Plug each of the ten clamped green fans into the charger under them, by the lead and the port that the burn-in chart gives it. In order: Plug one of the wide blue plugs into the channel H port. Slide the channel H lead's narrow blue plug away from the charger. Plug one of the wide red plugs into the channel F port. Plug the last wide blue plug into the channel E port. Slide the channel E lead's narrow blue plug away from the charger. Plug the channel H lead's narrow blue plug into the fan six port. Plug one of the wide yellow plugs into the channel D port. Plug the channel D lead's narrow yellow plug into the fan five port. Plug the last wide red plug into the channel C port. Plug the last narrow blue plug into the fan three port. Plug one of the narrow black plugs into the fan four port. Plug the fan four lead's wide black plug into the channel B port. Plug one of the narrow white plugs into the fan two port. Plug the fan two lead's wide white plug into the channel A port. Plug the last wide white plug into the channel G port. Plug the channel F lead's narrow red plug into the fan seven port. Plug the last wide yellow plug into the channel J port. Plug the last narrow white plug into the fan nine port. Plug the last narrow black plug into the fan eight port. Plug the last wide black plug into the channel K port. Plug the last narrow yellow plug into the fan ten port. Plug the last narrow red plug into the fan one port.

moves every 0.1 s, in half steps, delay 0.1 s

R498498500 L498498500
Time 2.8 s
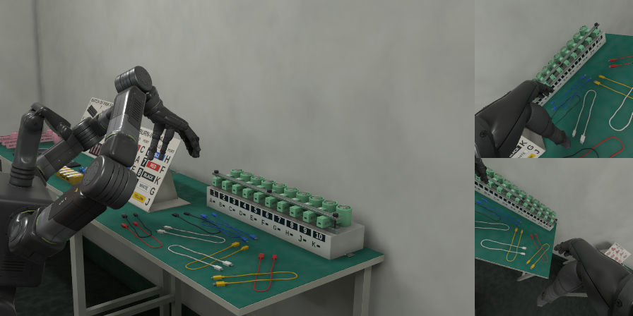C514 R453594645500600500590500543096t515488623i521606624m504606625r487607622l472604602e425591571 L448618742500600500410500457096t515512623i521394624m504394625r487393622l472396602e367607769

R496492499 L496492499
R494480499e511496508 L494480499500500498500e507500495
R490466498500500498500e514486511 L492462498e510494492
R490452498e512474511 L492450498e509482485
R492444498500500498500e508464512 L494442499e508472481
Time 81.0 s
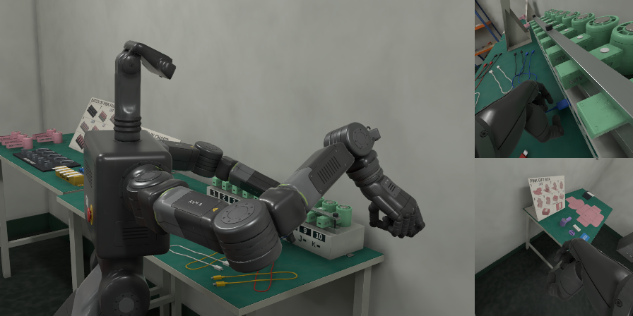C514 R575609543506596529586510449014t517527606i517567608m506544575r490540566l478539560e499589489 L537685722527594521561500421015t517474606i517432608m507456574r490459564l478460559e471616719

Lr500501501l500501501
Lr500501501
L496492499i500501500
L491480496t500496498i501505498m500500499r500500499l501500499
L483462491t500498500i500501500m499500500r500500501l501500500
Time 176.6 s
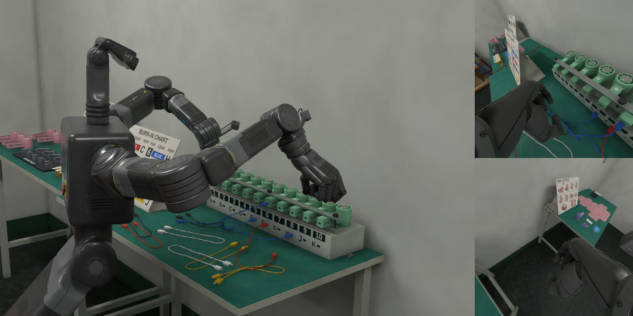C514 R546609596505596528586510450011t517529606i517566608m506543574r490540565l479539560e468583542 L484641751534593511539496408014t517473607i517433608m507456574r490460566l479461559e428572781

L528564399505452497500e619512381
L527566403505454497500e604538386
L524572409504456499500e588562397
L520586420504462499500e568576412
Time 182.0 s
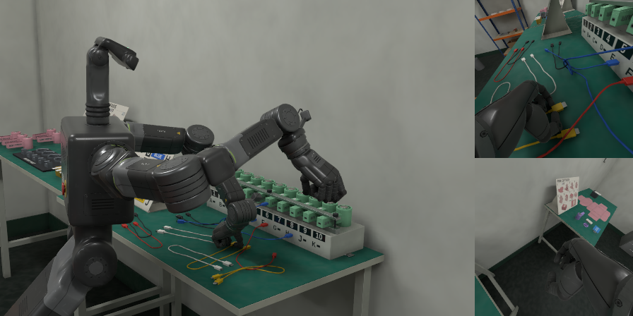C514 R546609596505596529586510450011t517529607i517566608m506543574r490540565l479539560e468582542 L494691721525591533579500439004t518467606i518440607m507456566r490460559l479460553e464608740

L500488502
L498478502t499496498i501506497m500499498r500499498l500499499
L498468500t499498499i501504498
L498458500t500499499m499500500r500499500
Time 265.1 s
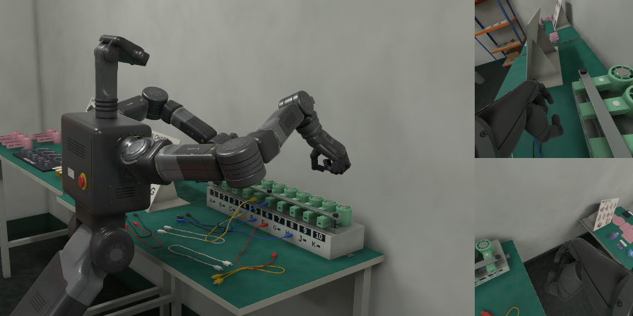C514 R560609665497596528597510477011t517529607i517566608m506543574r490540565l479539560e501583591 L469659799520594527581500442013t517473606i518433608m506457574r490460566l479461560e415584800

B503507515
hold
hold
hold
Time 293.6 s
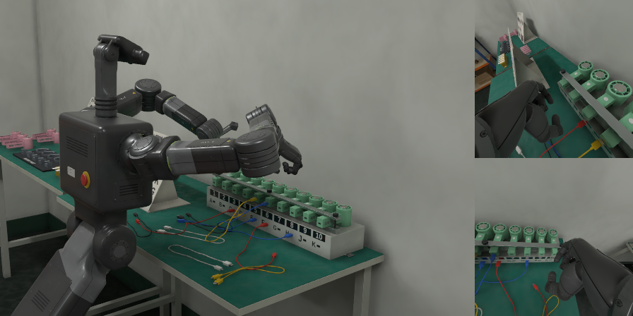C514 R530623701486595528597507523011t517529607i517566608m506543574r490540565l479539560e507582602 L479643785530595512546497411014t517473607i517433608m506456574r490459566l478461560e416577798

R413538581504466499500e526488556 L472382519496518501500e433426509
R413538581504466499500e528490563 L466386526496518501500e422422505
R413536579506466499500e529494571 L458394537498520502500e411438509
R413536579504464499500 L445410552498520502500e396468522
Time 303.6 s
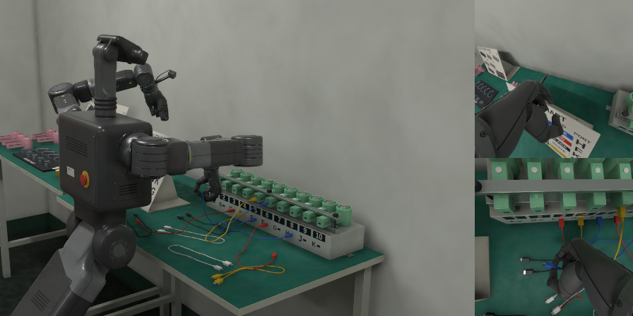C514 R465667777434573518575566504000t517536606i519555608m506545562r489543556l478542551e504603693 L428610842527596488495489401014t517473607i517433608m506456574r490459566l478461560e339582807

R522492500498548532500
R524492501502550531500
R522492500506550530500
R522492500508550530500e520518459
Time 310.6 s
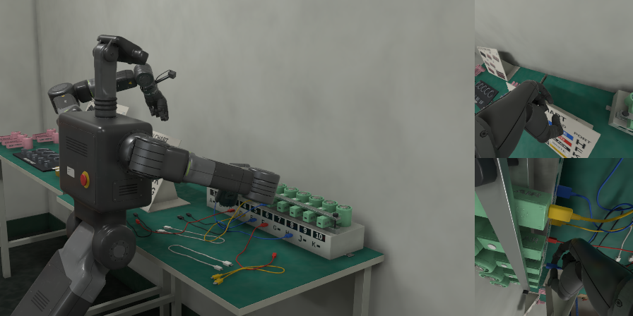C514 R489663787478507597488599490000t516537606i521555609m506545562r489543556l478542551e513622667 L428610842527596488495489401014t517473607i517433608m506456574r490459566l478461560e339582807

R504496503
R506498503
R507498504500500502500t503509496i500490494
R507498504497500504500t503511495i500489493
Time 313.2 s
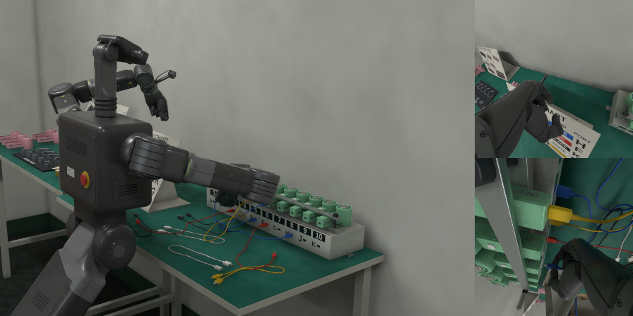C514 R488663787476507597488599490000t515537606i519555609m506545562r489543556l478542551e513622667 L428610842527596488495489401014t517473607i517433608m506456574r490459566l478461560e339582807

R504496499504490503500e500498502
R504498501
R506496501
R504498501
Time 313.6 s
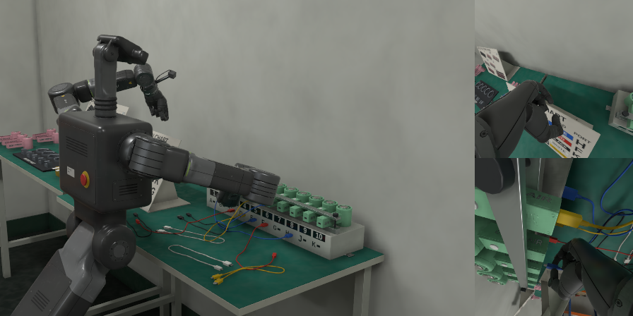C514 R489663787471505595487599491000t515537606i519555609m506545562r489543556l478542551e513622667 L428609842527596488495489401014t517473607i517433608m506456574r490459566l478461560e339582807

R506498501
R504498503500500502500
R506496503
R506496503497500504500t503510495i502490494
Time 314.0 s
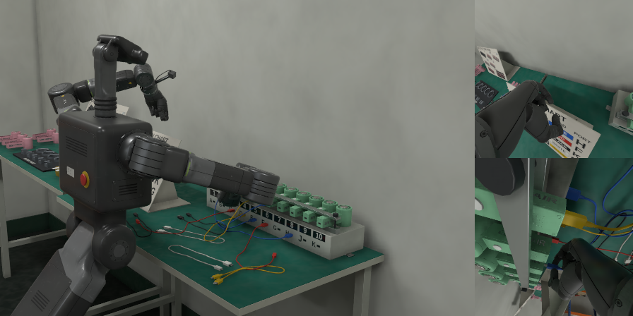C514 R489663787470505595486599491000t515537606i519555609m506545562r489543556l478542551e513622667 L428610842527596488495489401014t517473607i517433608m506456574r490459566l478461560e339582807

R508498502497500504500t504512494i503488493
R510498502497500506500t504513493i503487491
R510498502497500506500t505515492i503485490
Rt506516491i504484489
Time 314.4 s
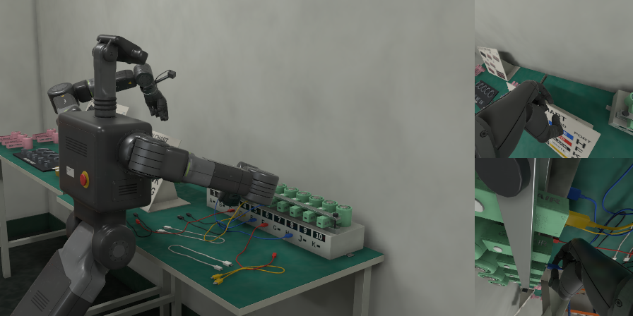C514 R490663788470506595483598489000t514537606i519554609m506545562r489543556l478542551e513623668 L428609842527596488495489401014t517473607i517433608m506456574r490459566l478461560e339582807

R510498502t506517490i504483488
hold
hold
R504498499503502494500
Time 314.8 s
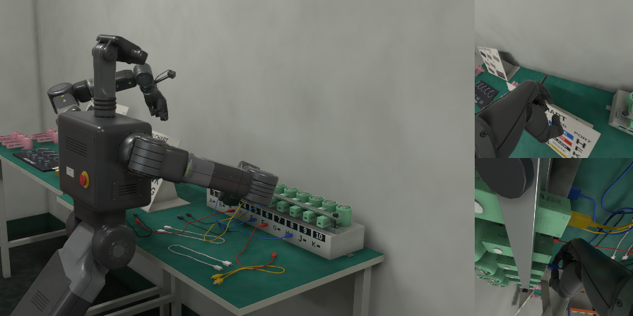C514 R490663788470506595482598488000t514537606i519554608m506545562r489543556l478542551e513623669 L428609842527596488495489401014t517473607i517433608m506456574r490459566l478461560e339582807

R501498494506502491500
R497498493505500493500
R496498491
R492498490
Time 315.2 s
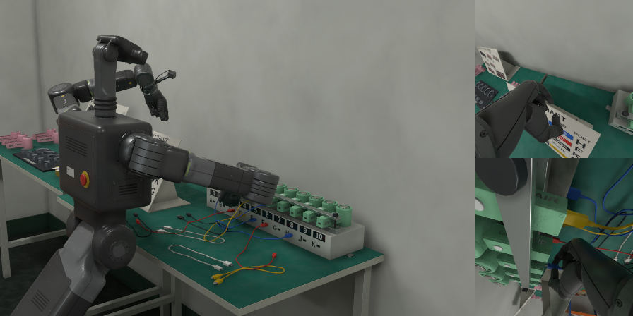C514 R490663788471505595486599491000t515537606i519554609m506545562r489543556l478542551e513622668 L428610842527596488495489401014t517473607i517433608m506456574r490459566l478461560e339582807

R492498490t504513493i503487492
Rt503509496i502491495
R497498495t503508496i502492495
hold
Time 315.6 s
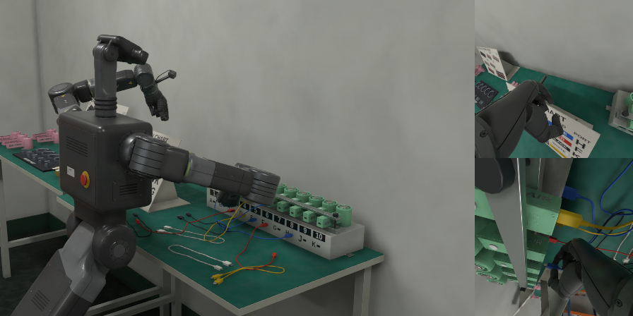C514 R488663786470505595486599491000t516537606i519554609m506545562r489543556l478542551e513622667 L428610842527596488495489401014t517473607i517433608m506456574r490459566l478461560e339582807

hold
hold
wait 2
R500498500500498500500
R500498502502496500500
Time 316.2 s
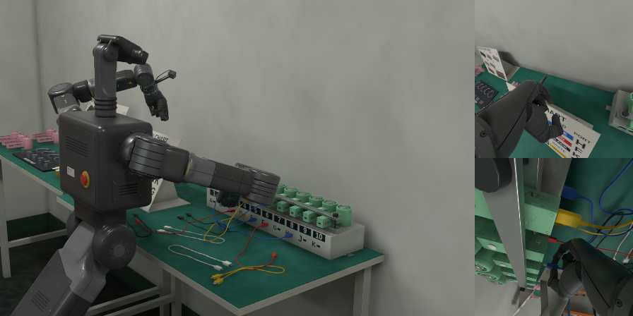C514 R488663786470505595486599491000t516537606i520555609m506545562r489543556l478542551e513622667 L428610842527596488495489401014t517473607i517433608m506456574r490459566l478461560e339582807

R499498504502496500500
R497500504502496502500
R500498502
R504498501
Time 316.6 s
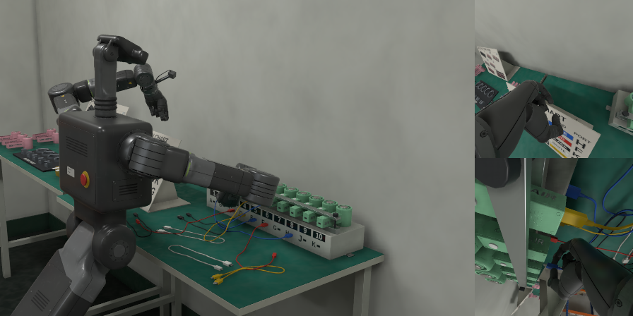C514 R488663787468504595486599491000t516537606i520555609m506545562r489543556l478542551e513623667 L428610842527596488495489401014t517473607i517433608m506456574r490459566l478461560e339582807

R506496501
R506498501
R504498503
R506496501498500502500
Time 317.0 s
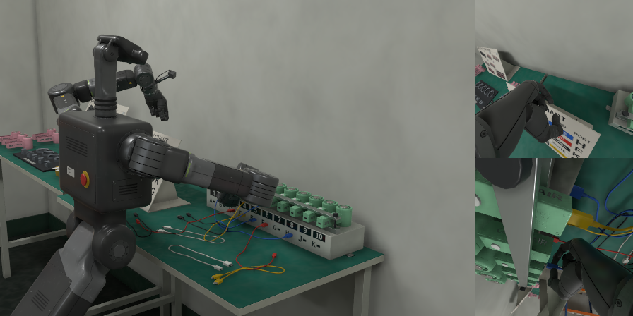C514 R489664788467504594485598491000t516537606i520555609m506545562r489543556l478542551e512624668 L428610842527596488495489401014t517473607i517433608m506456574r490459566l478461560e339582807

R507496504497500504500t503510495i500490493
R509496504497500504500t504512494i501488492
R511498504497500504500t504513493i501486491
R511496504497502506500t505515492i501485490
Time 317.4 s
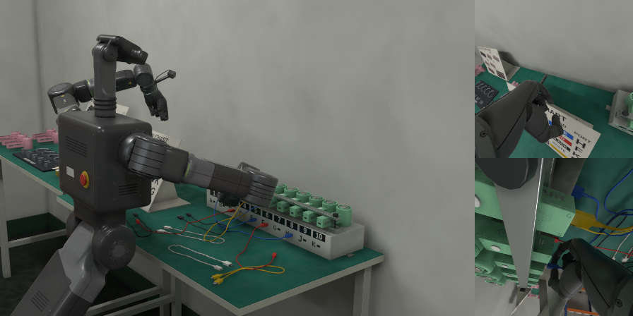C514 R489664788467505594483598489000t515537606i521555609m506545562r489543556l478542551e512624669 L428609842527596488495489401014t517473607i517433608m506456574r490459566l478461560e339582807

R509496504t506516491i503484490
Rt507517490i504484489
R509498504500500500500
hold
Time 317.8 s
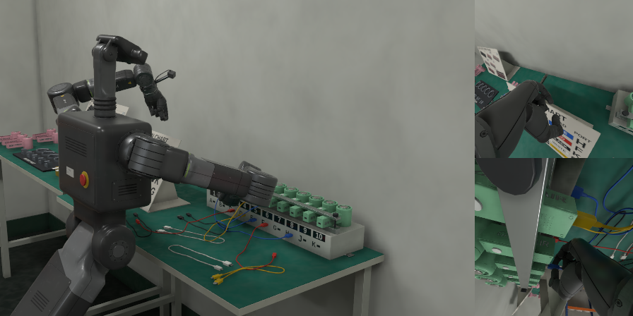C514 R489663788467506594481597488000t514537606i519554608m506545562r489543556l478542551e512624669 L428609841527596488495489401014t517473607i517433608m506456574r490459566l478461560e339582807

hold
hold
hold
R504498501503500494500
R501498496508500491500
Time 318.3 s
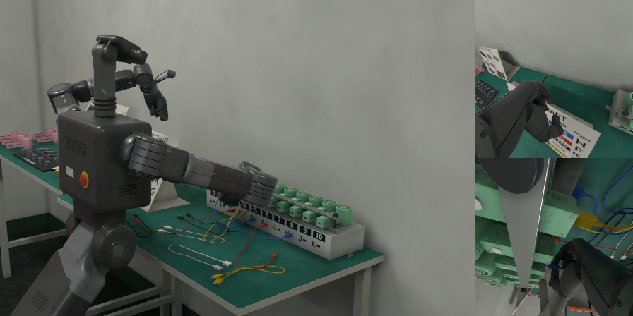C514 R489663788467506594481597488000t514537605i519554608m506545562r489543556l478542551e512624670 L428609841527596488495489401014t517473607i517433608m506456574r490459566l478461560e339582807

R497498493
R495498493503500496500
R493498493t504516491i503486491
R491496492t503511494i502490494
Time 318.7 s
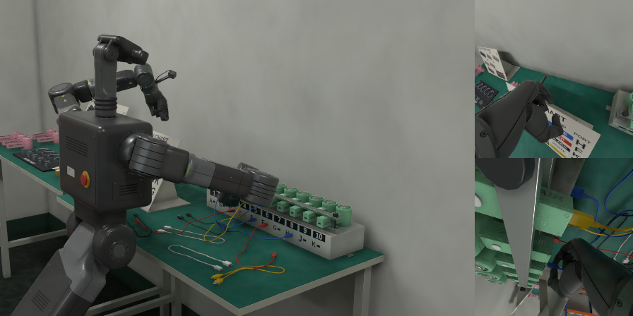C514 R489663788467504594485598491000t517537606i519554608m506545562r489543556l478542551e512624668 L429610842527596488495489401014t517473607i517433608m506456574r490459566l478461560e339582807

R493498493t503508496i502492496
Ri501492496
hold
hold
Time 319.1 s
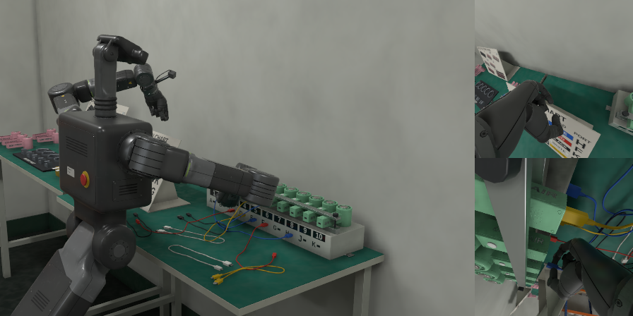C514 R488663787467504594486599491000t517537606i520555609m506545562r489543556l478542551e513623668 L428610842527596488495489401014t517473607i517433608m506456574r490459566l478461560e339582807

hold
hold
hold
Re496510499
Re491528496
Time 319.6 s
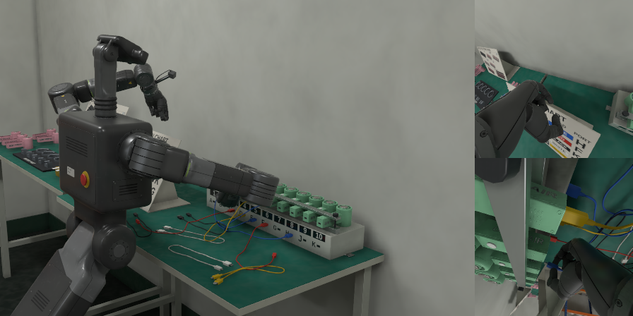C514 R488664787467504594486599491000t517537606i519555609m506545562r489543556l478542551e513623667 L428610842527596488495489401014t517473607i517433608m506456574r490459566l478461560e339582807

Re483544495
Re477552493
Re474554497
Re472554499
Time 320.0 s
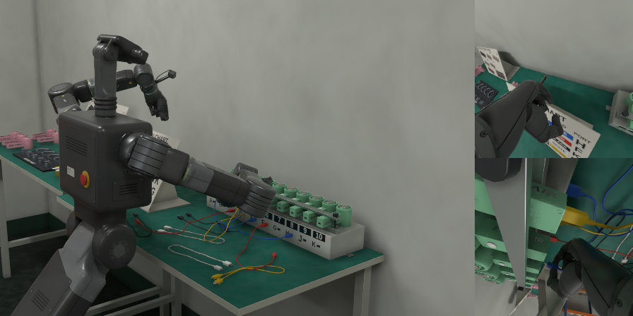C514 R488663787467504594486599491000t517537606i519555609m506545562r489543556l478542551e510630666 L428609842527596488495489401014t517473607i517433608m506456574r490459566l478461560e339582807

Re476544499
hold
hold
Rt501509496
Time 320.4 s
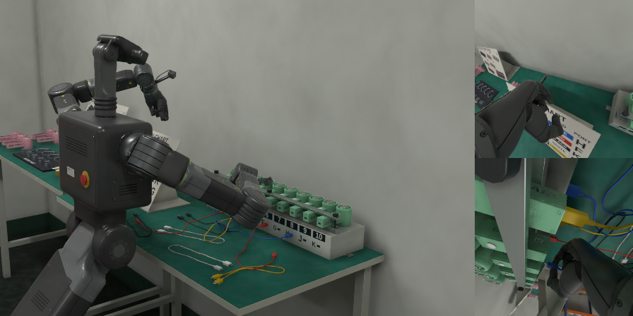C514 R488664787467504594486599491000t517537606i519555609m506545562r489543556l478542551e506638666 L428610842527596488495489401014t517473607i517433608m506456574r490459566l478461560e339582807

hold
hold
hold
R511496476
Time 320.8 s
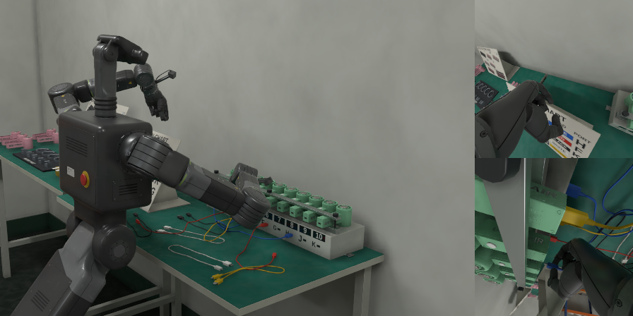C514 R488664787467504594486599491000t516537606i519555609m506545562r489543556l478542551e506638666 L428610842527596488495489401014t517473607i517433608m506456574r490459566l478461560e339582807

R519498455498500500500
R520502439487494491500
R507508444475486481500
R490510466465478473500i502491494
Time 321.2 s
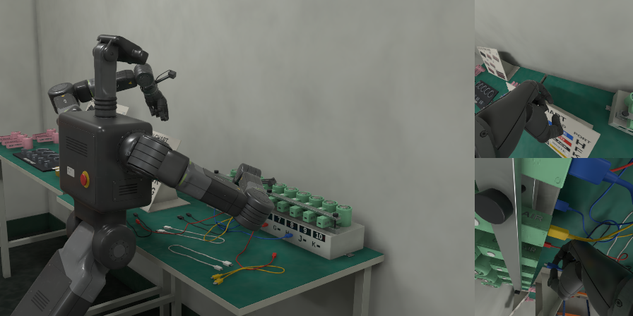C514 R490664779465510593489598485000t516537606i519555609m506545562r489543556l478542551e508637660 L428609842527596488495489401014t517473607i517433608m506456574r490459566l478461560e339582807

R472514488459476468500t502511494i502489493
R463514503459474461500t502513493i503487492
R462516505461476458500t502514492i502486491
R465514503464476456500t503516491i501485490
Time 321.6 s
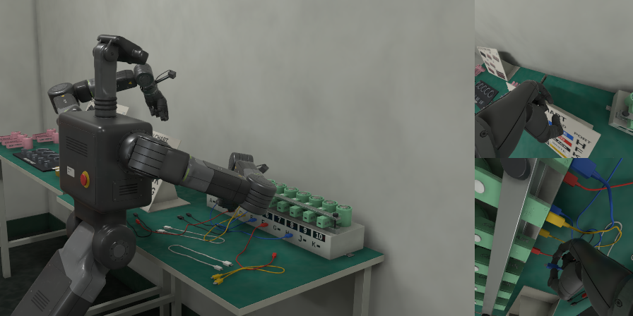C514 R485669776457542580516591461000t516537606i520554609m506545562r489543556l478542551e510629668 L428610842527596488495489401014t517473607i517433608m506456574r490459566l478461560e339582807

R465514501466476455500t504515492
R465514503468476453500t504516491i503485490
R461516502471476451500t503514492i502486491
R462516505473476450500t503513493i503487492
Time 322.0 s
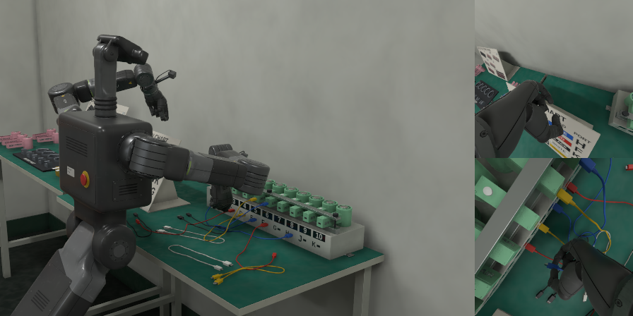C514 R479673776463570561548571448000t516537606i519554608m506545562r489543556l478542551e507620684 L428610842527596488495489401014t517473607i517433608m506456574r490459566l478461560e339582807

R463516503476476448500t503511495i502490494
R463514503480476447500t502509496i501491495e443494570
R463516501484476446500t502508496i502492495e437518561
R461518501488478447500t502509495i502491494e433538552
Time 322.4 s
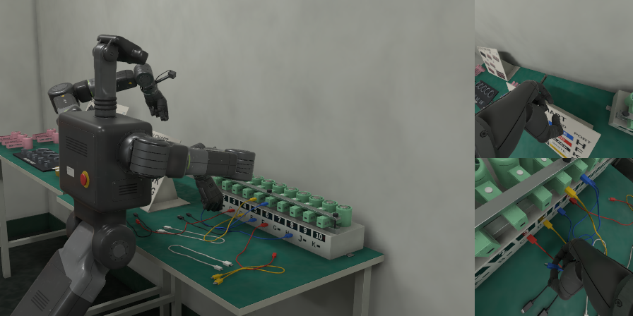C514 R472677777482588545576541450000t516537606i519554609m506545562r489543556l478542551e498615698 L428610842527596488495489401014t517473607i517433608m506456574r490459566l478461560e339582807

R463520503490478445500t502511494i502489493e430542545
R465534501494480450500t503513493i502488492e432554534
R471546502496482458500t503514492i502486491e439558521
R482548498499490473500t503516491i502485490e454554507
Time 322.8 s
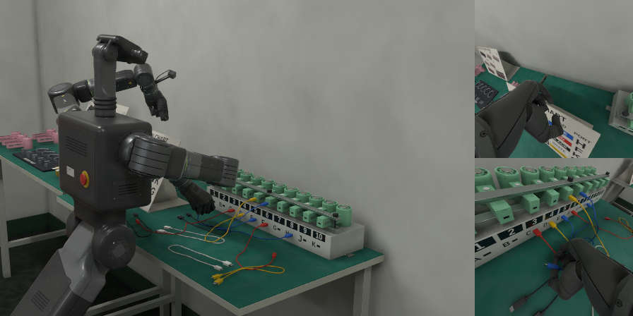C514 R467683777508592538591509460000t516537606i520554609m506545562r489543556l478542551e486623706 L428610842527596488495489401014t517473607i517433608m506456574r490459566l478461560e339582807

R492536498t503515492i502486491e469538500
R499524496501500496500t503510495i502490494e484522497
R500516498t503508496i501492495
R498508498
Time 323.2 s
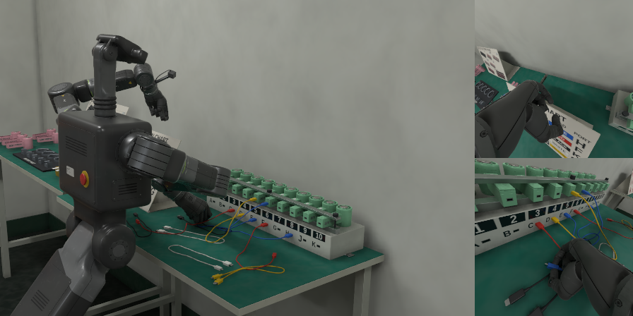C514 R465690777515591538593500463000t516537606i519554609m506545562r489543556l478542551e479631707 L428609842527596488495489401014t517473607i517433608m506456574r490459566l478461560e339582807

hold
hold
hold
hold
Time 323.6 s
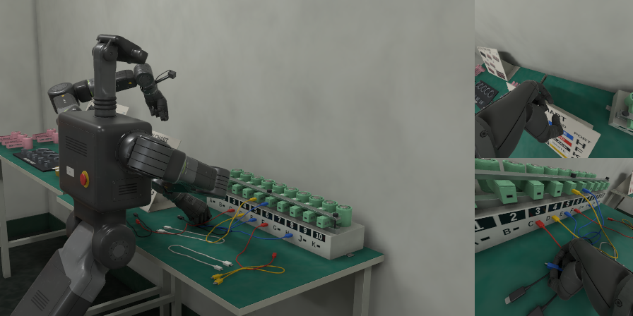C514 R465691777515591538593500463000t516537606i519554609m506545562r489543556l478542551e479631707 L428610842527596488495489401014t517473607i517433608m506456574r490459566l478461560e339582807

hold
Rl499500500
Rt502505498i501496497m500500502r500499502l500499501
Rt502498499i500504498m500499507r501498506l501497503
Rt501493500i499510499m500500507l501497507
Rt501491501i499510499m500499509r500499508l501499505
